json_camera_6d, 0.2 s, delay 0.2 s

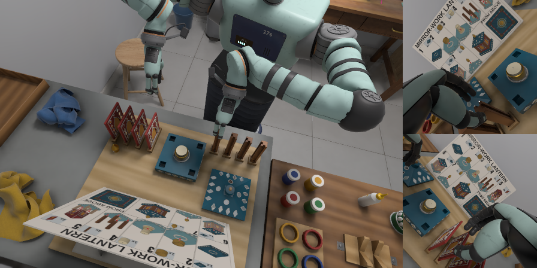R -134 -146 655, -7 50 86, -18 85 -50, 30, tips 13 18 105, 18 60 105, 3 61 105. L 55 -18 673, -7 50 87, 27 -83 50, 30, tips 13 -17 105, 18 -60 105, 3 -61 105. Base. Camera 1543, 7 -50 -87
{"right": {"position": [-0.134, -0.146, 0.655], "rotation": [0.981, 0.192, -0.026, -0.179, 0.846, -0.503], "gripper": 0.030, "thumb": [0.013, 0.018, 0.105], "index": [0.018, 0.060, 0.105], "middle": [0.003, 0.061, 0.105]}, "left": {"position": [0.055, -0.018, 0.673], "rotation": [-0.962, -0.265, 0.072, 0.265, -0.827, 0.495], "gripper": 0.030, "thumb": [0.013, -0.017, 0.105], "index": [0.018, -0.060, 0.105], "middle": [0.003, -0.061, 0.105]}, "base": [0.000, 0.000, 0.000]}

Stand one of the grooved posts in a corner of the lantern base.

{"right": {"position": [-0.134, -0.146, 0.655], "rotation": [0.981, 0.192, -0.026, -0.179, 0.846, -0.503], "gripper": 0.029, "thumb": [0.013, 0.019, 0.105], "index": [0.018, 0.060, 0.106], "middle": [0.003, 0.060, 0.105]}, "left": {"position": [0.054, -0.004, 0.697], "rotation": [-0.962, -0.265, 0.073, 0.266, -0.828, 0.495], "gripper": 0.018, "thumb": [0.013, -0.024, 0.105], "index": [0.018, -0.052, 0.106], "middle": [0.003, -0.054, 0.105]}, "base": [0.000, 0.000, 0.000]}
